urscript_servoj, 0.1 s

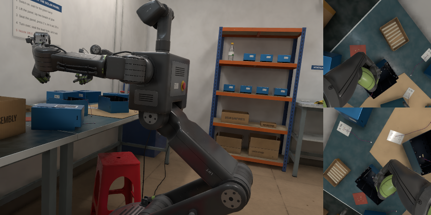R joints 91 30 -69 68 87 -89 127, 624 -116 906, 16 80 -57, 19 -60 -78, 0, tips 21 44 80, 17 47 124, 6 43 75, -10 40 66, -22 39 60. L joints 93 23 -70 64 86 -88 127, 634 70 911, 15 -80 -58, -22 -60 77, 0, tips 21 -44 80, 17 -47 124, 6 -44 74, -10 -40 66, -23 -39 60. Torso joints 227. Base. Camera -420 995 965, 39 -91 -12, -91 -40 7
servoj([1.5870, 0.5192, -1.1977, 1.1924, 1.5123, -1.5527, 2.2109]) # right
rq_move(255) # right
set_thumb([0.021, 0.044, 0.080]) # right
set_index([0.017, 0.047, 0.124]) # right
set_middle([0.006, 0.043, 0.075]) # right
set_ring([-0.010, 0.040, 0.066]) # right
set_little([-0.022, 0.039, 0.060]) # right
servoj([1.6164, 0.4030, -1.2256, 1.1108, 1.4973, -1.5279, 2.2218]) # left
rq_move(255) # left
set_thumb([0.021, -0.044, 0.080]) # left
set_index([0.017, -0.047, 0.124]) # left
set_middle([0.006, -0.044, 0.074]) # left
set_ring([-0.010, -0.040, 0.066]) # left
set_little([-0.023, -0.039, 0.060]) # left
set_torso([0.227])
set_base([0.000, 0.000, 0.0000])

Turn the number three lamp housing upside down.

servoj([1.5867, 0.5210, -1.1974, 1.1968, 1.5123, -1.5528, 2.2130]) # right
set_thumb([0.021, 0.044, 0.081]) # right
set_index([0.017, 0.047, 0.125]) # right
set_ring([-0.010, 0.039, 0.067]) # right
servoj([1.6164, 0.4049, -1.2254, 1.1153, 1.4970, -1.5281, 2.2246]) # left
set_thumb([0.022, -0.044, 0.081]) # left
set_index([0.017, -0.048, 0.124]) # left
set_middle([0.006, -0.043, 0.074]) # left
set_little([-0.022, -0.039, 0.060]) # left
set_base([-0.004, -0.005, 0.0549])
